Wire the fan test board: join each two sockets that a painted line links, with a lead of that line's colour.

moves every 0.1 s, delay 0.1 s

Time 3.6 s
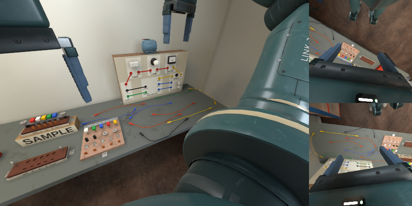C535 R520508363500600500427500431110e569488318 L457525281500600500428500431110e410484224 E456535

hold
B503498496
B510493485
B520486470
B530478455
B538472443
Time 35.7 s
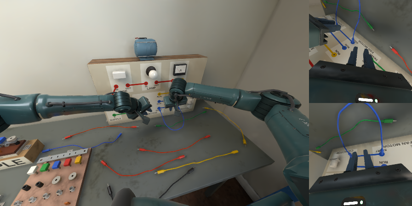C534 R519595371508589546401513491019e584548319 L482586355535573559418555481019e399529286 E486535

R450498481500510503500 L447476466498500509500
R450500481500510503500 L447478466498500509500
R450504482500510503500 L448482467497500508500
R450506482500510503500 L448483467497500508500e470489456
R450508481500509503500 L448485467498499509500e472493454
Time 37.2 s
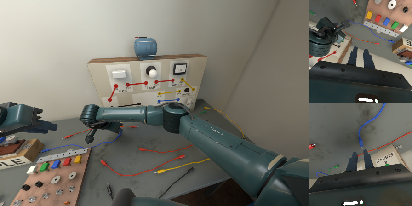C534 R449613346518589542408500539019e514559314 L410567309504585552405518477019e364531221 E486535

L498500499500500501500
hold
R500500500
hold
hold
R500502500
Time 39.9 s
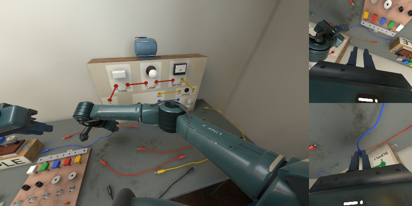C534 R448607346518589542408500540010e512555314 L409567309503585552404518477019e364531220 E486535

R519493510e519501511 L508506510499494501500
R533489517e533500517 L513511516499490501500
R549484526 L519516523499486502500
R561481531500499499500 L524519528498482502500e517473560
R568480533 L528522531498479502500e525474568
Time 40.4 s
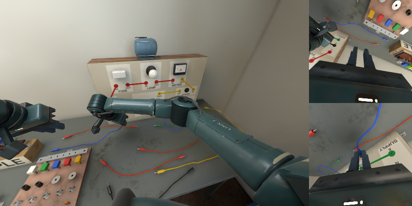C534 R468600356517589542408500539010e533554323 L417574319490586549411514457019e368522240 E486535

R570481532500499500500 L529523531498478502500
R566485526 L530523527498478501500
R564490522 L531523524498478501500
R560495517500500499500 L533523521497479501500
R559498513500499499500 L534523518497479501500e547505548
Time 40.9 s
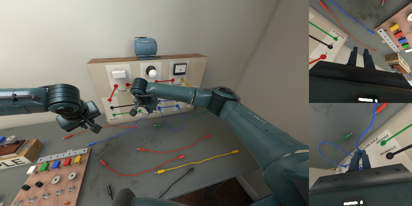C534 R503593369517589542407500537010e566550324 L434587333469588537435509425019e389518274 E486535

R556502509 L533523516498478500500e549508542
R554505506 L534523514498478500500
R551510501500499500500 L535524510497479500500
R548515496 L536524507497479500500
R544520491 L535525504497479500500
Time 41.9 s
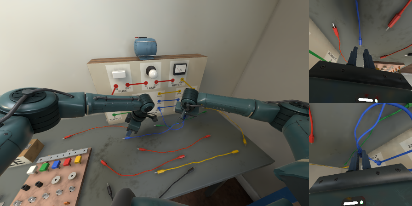C534 R547608366516589543407500536010e603553306 L466612340455589501498500400019e433539299 E486535

L504508500
R500502499 L501503501
hold
hold
hold
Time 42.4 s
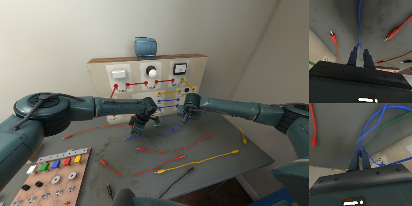C534 R548610365516589543407500536010e604553305 L467615340455589500500500400019e434540299 E486535

L499500501500499500500
L497500501500497500500
L494502501500494500500
L491504502500491500500
L491508503499491500500
L493512502500492500500
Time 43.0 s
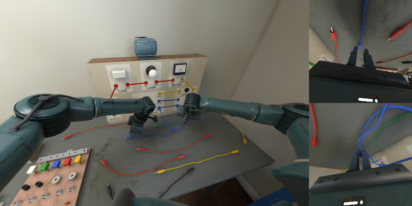C534 R548610365516589543407500536010e604553305 L464617341455589494512500401019e434542299 E486535

L496515502
L498514501
L500510500500500500500
L500506500500500500481
hold
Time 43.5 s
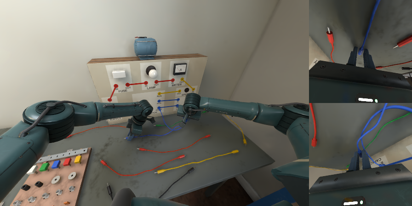C534 R548610365516589543407500536010e604553305 L463622341455589493516500401019e435545299 E486535

R500501501
L500505500500500500500
hold
hold
hold
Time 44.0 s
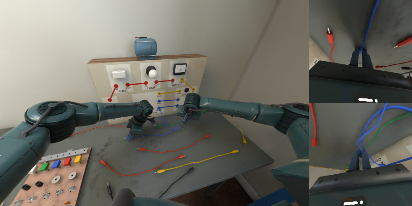C534 R548610365516589543407500536010e604554305 L463622341455589493516500401010e435546299 E486535

hold
L500504500
L500502500
L501498501
L502487501
R500499501500499500500 L503475501500501500500
R501497503500498500500 L506467503502505500500e497477499
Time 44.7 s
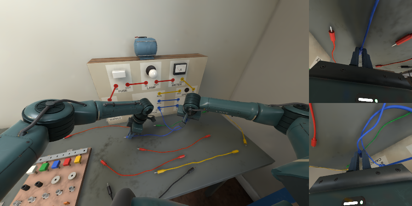C534 R548610365516589543406500535010e604553305 L464616341455589493515500401010e434543299 E486535

R503495506500497499500 L508465505504510501500e499473499
R505491510499494498500 L510469508507515501500
R505488513499492498500 L512474510510520500500
R505486515500490498500 L515479513512524499500
R504487515500489497500 L517481514512526498500
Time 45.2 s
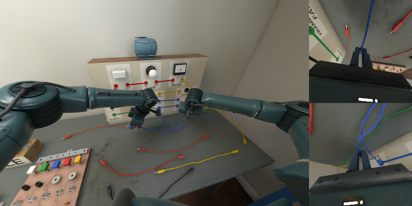C534 R550604371513589544402504522010e605551305 L471600347459588524480517403010e432530298 E486535

R502487513500488496500 L521485515512527497500
R500488511499488496500 L524486517512527495500e490487496
R499489509500488496500 L526488517511527494500e489490496
R498489508500488497500 L528489518511527493500e489495497
R495490506500488497500 L531492518510527492500e488502498
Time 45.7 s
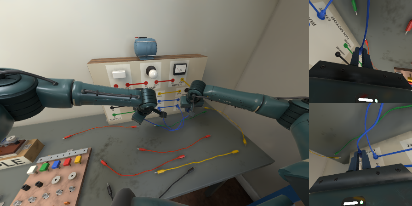C534 R550599376510589545401510501010e604549306 L483594355484583554443537426010e426525296 E486535

R494490505500488497500 L533492519510527491500e489506499
R491492504500488496500 L536495521509527490500e491511500
R490493504501489496500 L537497523507527489500e495517502
R488494505501491497500 L536498526505525489500e500519503
R488495507500493498500 L532499527504522490500e506520504
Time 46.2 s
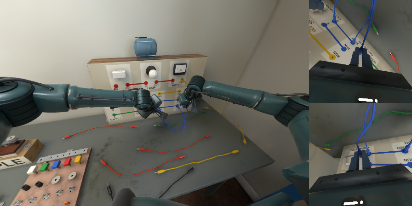C534 R544594379505588548403517480010e602547308 L504592368532573561425558470010e423531296 E486535

R489496509500495499500 L524500524504516492500e509517504
R492498510 L514500520503510494500e508514503
R494499508 L507500513501505497500e507507502
R498500505 L502501507500502499500
R499500502 L500500503
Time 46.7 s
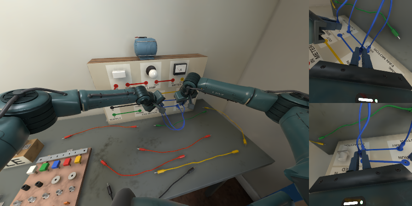C534 R541593383504588548404517477010e598547311 L509592375545568558426564482010e427537298 E486535

hold
R500500500
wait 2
L500500500499500500500
R500499501 L499500501499501500500
R499499503 L498500502499501500500
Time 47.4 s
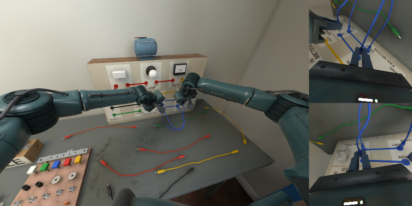C534 R541593384504588548404517477010e598547311 L509592376545569557425564482010e427537298 E486535

R499499505499499500500 L497499505498501499500
R498500507 L496499508
R497500510500500500500 L497500510
R497500512 L497500513
R497499512 L496500514
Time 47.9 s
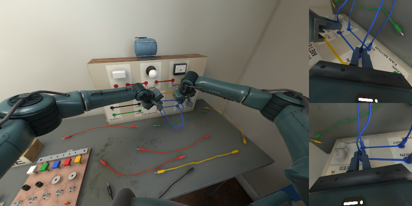C534 R540593388504588547404517476010e595547313 L508591379547570555426564481010e429540299 E486535

R497500513501500500500 L493500519502499501500
R497500515502500500500 L493502517502498501500
R497500515503500501500 L492501519503497500500
R496500516505499501500 L491501521
R497500516 L492501520503497500500
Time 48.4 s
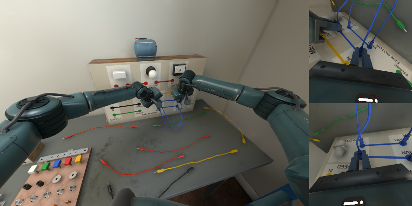C534 R539593392505588547404517476010e592547316 L507591383546570555425564481010e430542300 E486535

R497500514 L492501518
hold
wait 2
R497500512 L493501516
R498500509503500501500 L494501513
R499500505502500501500 L497501507502498500500
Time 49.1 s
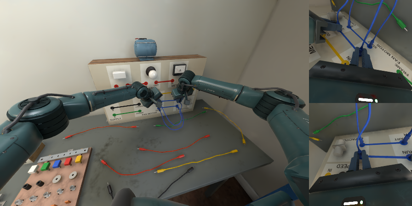C534 R539593391505588547404518476010e592547316 L507591383546570555425564481010e430542300 E486535

R501500501501500501500e502501499 L499501501501499500500e498494500
R501500499 L500501499
R501500499 L500501498
R500500499500500500500
L500501498499500500500
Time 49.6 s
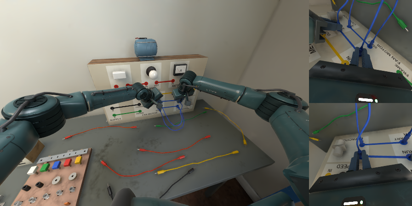C534 R540594390504588547404517477010e593548314 L507592381546569556426565482010e429540298 E486535

hold
R501500498
R501500498 L500500500500500500500
hold
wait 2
R501500498499500500510 L500500499500500500510
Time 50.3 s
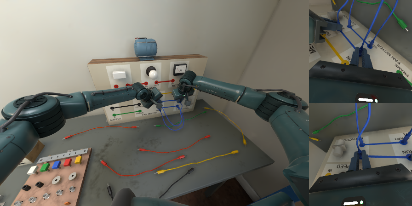C534 R540594390504588548404517476010e593548314 L507592382546569556426565482010e429541298 E486535

R501500498499500500509 L500500499500500500509
hold
hold
R500500499
R501500497 L501500497
R502499494 L501500492499500500500
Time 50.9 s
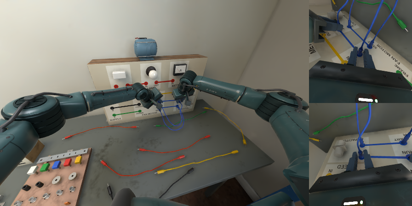C534 R540594389504588547404517476019e594548314 L507592381546569556426565482019e429540298 E486535

R503496486 L501497484
R503491479 L499493477
R503486477 L497490475500500501500
R502484479 L494488478
R497487485500500500500 L490490483e483486494
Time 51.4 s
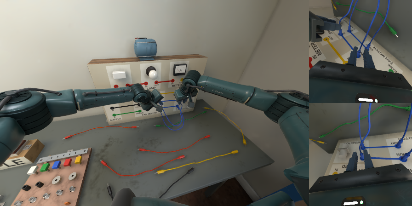C534 R541589380504588547404517476019e600546310 L507588371546569556426564482019e421534296 E486535

R490490489500500501500 L485492487500500502500
R480493487500500502500 L474494486500500504500
R472494482501500504500 L464495481500500506500
R463494477501500505500 L454493476500499508500e464481480
R458493474501500506500 L448492472500499509500e463479476
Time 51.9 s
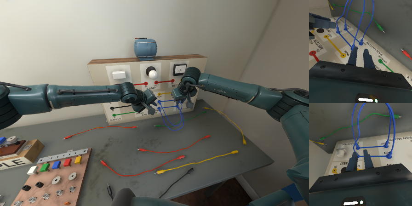C534 R529584371499588548404512477019e597545312 L490584361539572557421558481019e407527290 E486535

R455492472501500507500 L444492470500499510500e460482471
R454491472501500507500 L443493469500499510500e462484468
R454492472501500507500 L443493469500499510500e463485464
R455492472501500507500 L443492469500499510500e465488461
R454492471500500507500 L442492469500499511500e466492458
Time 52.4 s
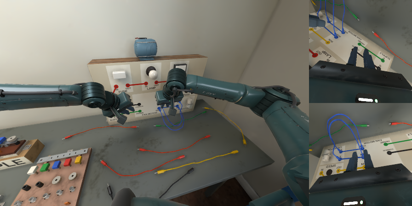C534 R507580358489586550403502477019e584545319 L463580347526577558413545480019e386519272 E486535

R454492471500500507500 L442493469500499511500e469494455
R455492472501500507500 L443493470499498510500
R455492472501500507500 L443492470499498510500
R455492472501499506500 L444492470500499510500
R458492474501499506500 L446494471500499510500
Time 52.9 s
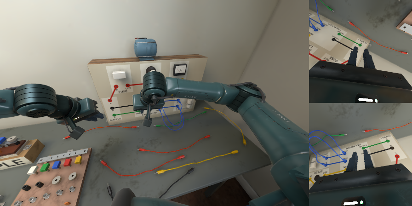C534 R482576342479583551403490477019e565544325 L433575330510580559407528478019e370520246 E486535

R465494479501500505500 L456495477500499508500e486511458
R474495484500500504500 L466495483500499506500e492507467
R484497490500500503500 L478497490500499504500e496506480
R492499495 L490499495499500502500e498505492
L496499499
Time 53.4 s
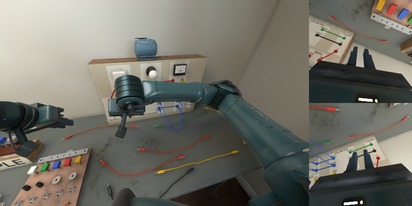C534 R468573334473581552404483477019e553544326 L415573321501580559404518477019e366524231 E486535

L498500500500500501500
R500500500
hold
hold
B495501494
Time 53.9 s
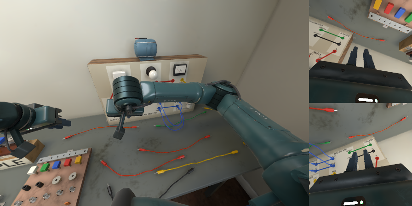C534 R467573333473581552404483477019e553544326 L414573321500581559404517477019e365525230 E486535

B482504482
B467507467
B454510454
B446513445
B442515440
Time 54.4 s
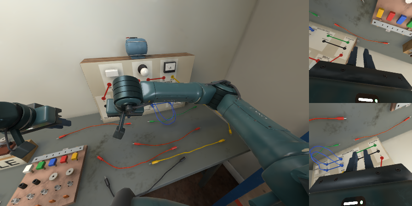C534 R467573333473581552404483477019e553544326 L414573321500581559404517477019e365525230 E486535

B443514441
B449512447
B459510457
B471507470
B486503485
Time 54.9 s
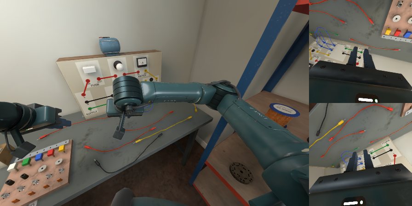C534 R467573334472581552404483476019e553544325 L414573321500581559404517477019e365525231 E486535

hold
hold
hold
hold
hold
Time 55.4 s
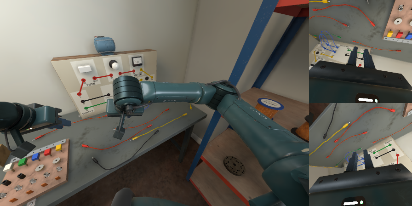C534 R467573333473581552404483477019e553544326 L414573321500581559404517477019e366525230 E486535

hold
R502500501500501500500 L501500500500499500500
R506501503500502500500 L502501501500497500500
R516503509500505499500 L505503502499492501500
R527505516500509499500 L508506504498487501500
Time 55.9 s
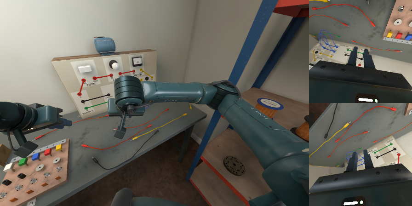C534 R472574336476581554403484482019e555544326 L416574321495581558406516469019e366523233 E486535

R540508524501514498500 L513508506497481501500
R550510530501517498500 L517510507497475501500
R556512533500519497500 L520511508497472501500e530477557
R558513534500520497500 L522513509497470501500e537481559
R556514534500521497500 L524515510497470500500e543488558
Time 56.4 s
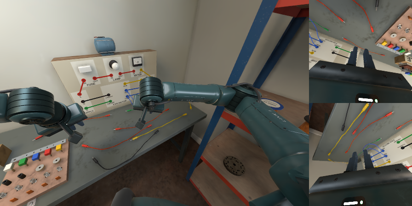C534 R497579350496581559401487511019e573546323 L424579325470583547427512432019e379513259 E486535

R552516533500521497500 L527517510496470499500
R550518533499521497500 L529518510496470499500
R548519532499520497500 L531520511496471499500
R546520532499520497500 L533521512497471499500
R545521531499520498500 L535522512497470498500
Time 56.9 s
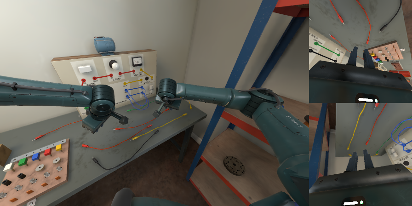C534 R524589368522581554412493547019e584549319 L440589331453586519474507404019e404516285 E486535

R542523530499521498500 L537523513497470498500e549522530
R539525530499520497500 L539525513497471498500
R536529529499520497500 L541529514498471497500
R534530528499519498500 L541531514498472497500
R529531524499517499500 L537531513499475497500
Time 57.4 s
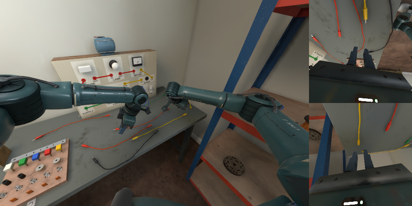C534 R545603383544581539435498576019e583554319 L461604337454588488528501404019e431532298 E486535

R524530520499514499500 L531531511500480498500
R515525513499509499500 L520525509500486498500
R508517508500505499500 L511518506500492499500
R503510504500503500500 L504510503
R500505501 L501505501501499500500
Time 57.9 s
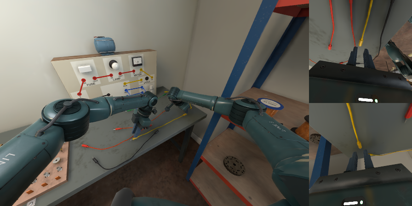C534 R554615390551581530449500586019e577558320 L472615340460589477550499413019e446545299 E486535

R499501500 L499502501
hold
hold
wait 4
L500500501
hold
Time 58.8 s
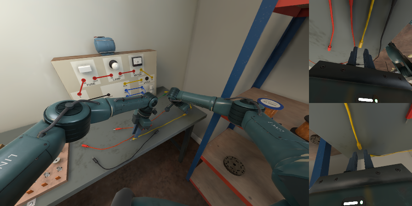C534 R553615390550581530449500586019e577558320 L471616341461589477550500414019e445545299 E486535

L500500500
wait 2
R501501500 L500501500
R501504501 L500503500
R502509501 L499509499
R502513501 L499513499
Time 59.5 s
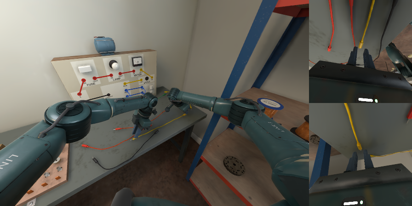C534 R554617390550581530449500586019e577559320 L471617341461589477550500413019e446546299 E486535

R502515500 L500515499500499500500
R501514500 L501514500
R500510500 L500511500
R500505500500500500481 L500506500500500500481
R500503500 Le502500500
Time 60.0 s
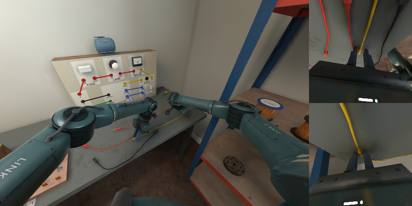C534 R555622390551581530449500586013e576561320 L471623341461589477551500414016e447550299 E486535

hold
hold
L499504500
R499501501 L499502501
R499496500 L500498501
R497485499 L500487501500501500500
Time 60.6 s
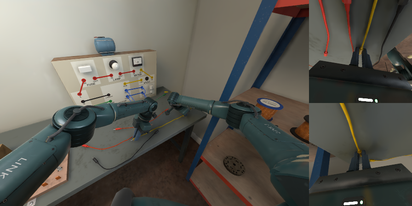C534 R554621390551581530449500586009e576561319 L471622340461589477551500414010e447549298 E486535

R496474497500499500500 L500474500500502500500
R491466494501496500500 L496465498501505500500
R485463490501493501500 L488462495501510501500e477467501
R478464484501489501500e511489498 L477464491501516502500
R472468480501485501500 L468468486501522502500
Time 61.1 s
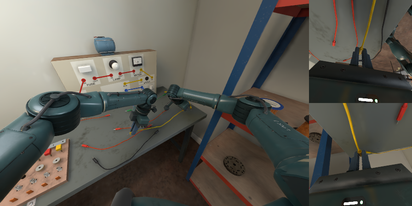C534 R547605385546581536440498580009e581554319 L466605339456589485537502407010e437535299 E486535

R467472477501482501500 L462471483501526503500
R463472475502480502500 L459472482502529503500
R462475473502480502500 L459474483502530503500e451467477
R460477472501480502500 L461476484502530503500e453470473
R457479471500480503500 L464478486503529502500e454476469
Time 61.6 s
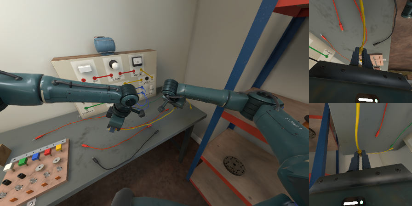C534 R525589371525581553414493551009e583550319 L444590330452586516480507402010e410518289 E486535

R454480470500480503500 L465479487503529502500
R453481469501480503500 L467481487503529502500
R452482468501479502500 L469482488503530501500
R451483467500480503500 L471483490503530500500
R448485466500480503500 L472484492504529500500e457504444
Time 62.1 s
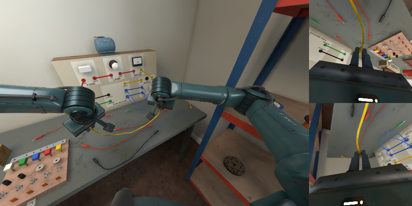C534 R499579354499581559402488516009e575546322 L427580324469584544432512428010e384513266 E486535

R445487464500479503500 L474486493504529500500e461510441
R445489464500480503500 L477488494503529500500e466518442
R448490466499481503500 L480490495503527499500e472524445
R454492470499484502500 L483491496503524499500e481523453
R466494477499488502500 L487493497502518500500e489516466
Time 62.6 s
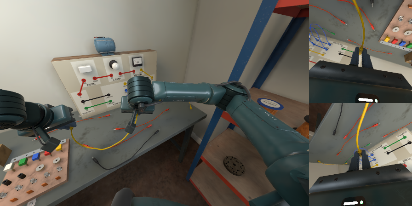C534 R472574336476581554403484482009e558544326 L416574321495581558406517469010e367522236 E486535

R477496485500492501500 L491495499501512500500
R489498493500496501500 L496498500500506500500
R496499498500498501500 L498499500500502500500
R499500500
hold
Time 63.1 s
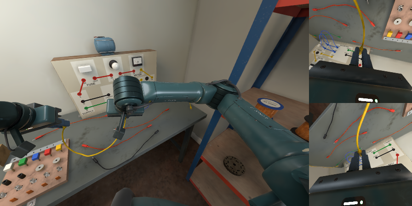C534 R467573333472581552404482477009e553543326 L414573321500581559404517477010e366525230 E486535

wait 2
B501500501
B504496506
R500500500 B510490515
B517483525
B523477534
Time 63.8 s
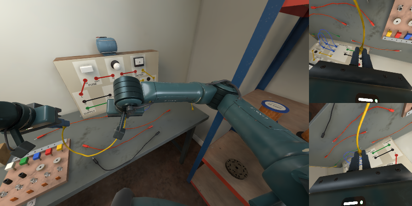C534 R468573333472580552404482477009e554544324 L414573321500581559404517477010e365525231 E486535

B528472542
B531469546
B532467548
B532468548
B530471545
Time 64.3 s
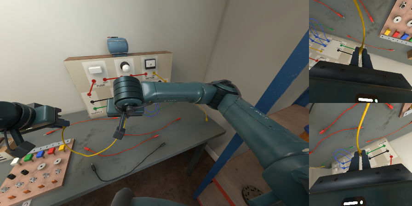C534 R467573333472581552404482477009e553543326 L414573321500581559404517477010e365525230 E486535

B526474539
B521479532
B514485523
B508492513
hold
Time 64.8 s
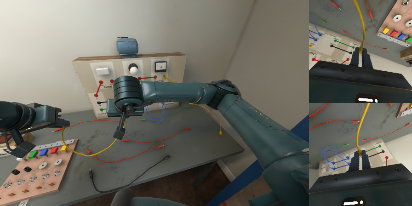C534 R467573333472581552404482477009e553544326 L414573321500581559404517476010e365525230 E486535

hold
hold
hold
hold
R501500501 L502500502500500499500
R503500504500500499500 L505500504500500498500
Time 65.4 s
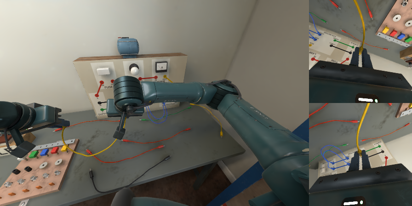C534 R468573333472581552404482477009e553544326 L414573321500581559404518476010e366524231 E486535

R509501511501500497500 L513501511501501495500
R516502518501500496500 L522502519501501491500
R523502526502500494500 L533503528502501486500
R529503533502500492500 L542503536503502483500
R532503537503500490500 L546503540503502481500e514496541
